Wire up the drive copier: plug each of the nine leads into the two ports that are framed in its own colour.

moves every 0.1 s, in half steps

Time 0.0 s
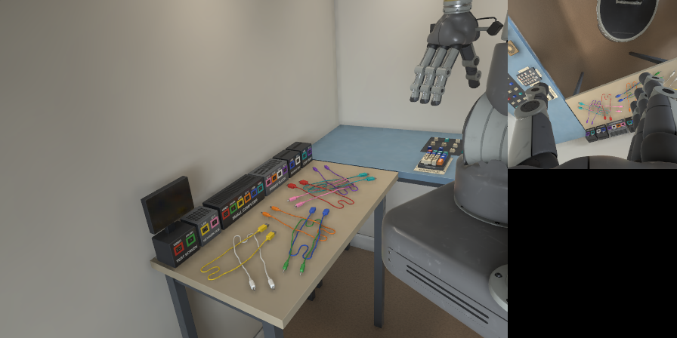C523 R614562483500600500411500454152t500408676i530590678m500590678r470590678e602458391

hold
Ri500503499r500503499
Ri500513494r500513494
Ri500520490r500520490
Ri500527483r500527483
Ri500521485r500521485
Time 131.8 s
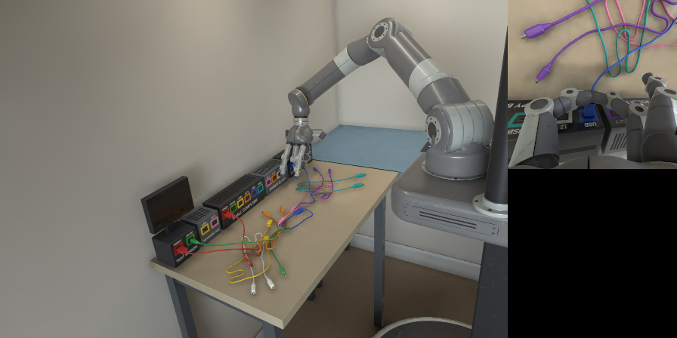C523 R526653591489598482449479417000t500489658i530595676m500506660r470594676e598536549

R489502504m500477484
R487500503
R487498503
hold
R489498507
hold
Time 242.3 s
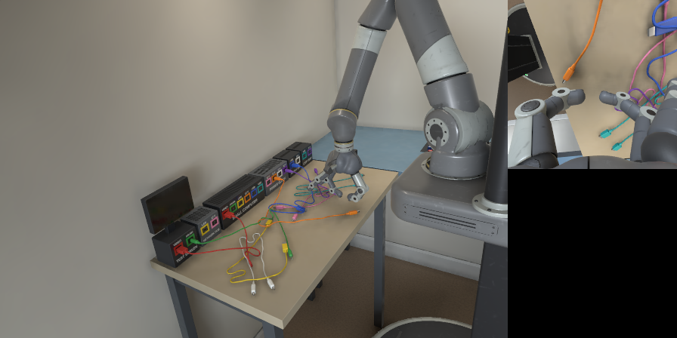C523 R556655525499600500436499577022t500476658i530625657m500522660r470624657e592496505

R507498501498536499500
R507498503500536500500
R507500501500536500500
R507500501500532500500
R506498502500526500500
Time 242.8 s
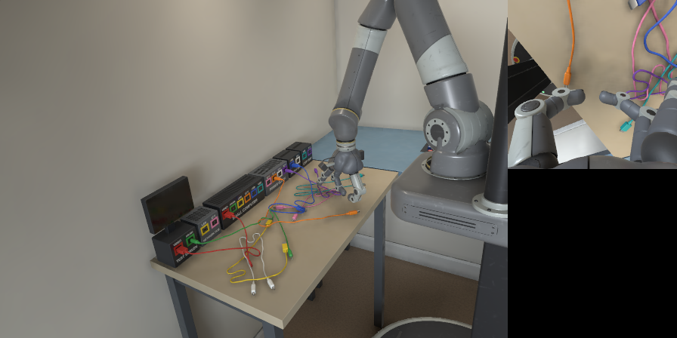C523 R558655525499600500465500594022t500476658i530625657m500522660r470624657e591495503

R504498501500514500500
R500500500
hold
hold
hold
R500484500t500501500
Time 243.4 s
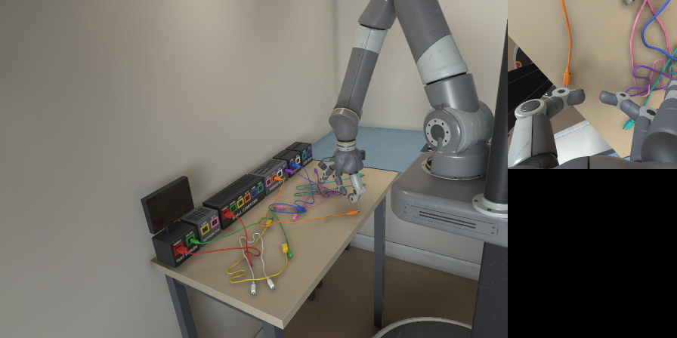C523 R558655525499600500468500595022t500476658i530625657m500522660r470624657e591495503

R500464500
R501440498
R501424498
R500412500498500499500
R500406500
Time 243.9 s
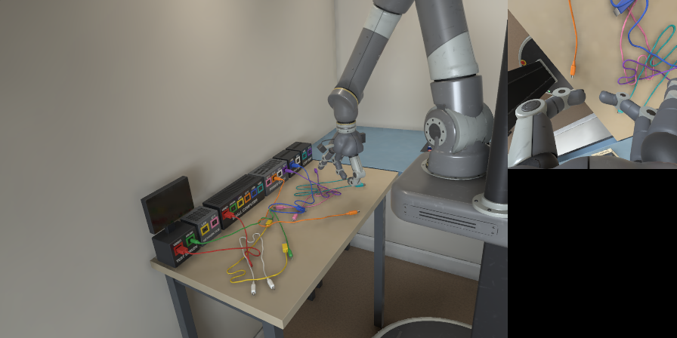C523 R558637525500600500468499595021t500477658i530625657m500522660r470624657e600487486

R500404500
R499404502
R499410502
R499420502
R500440500
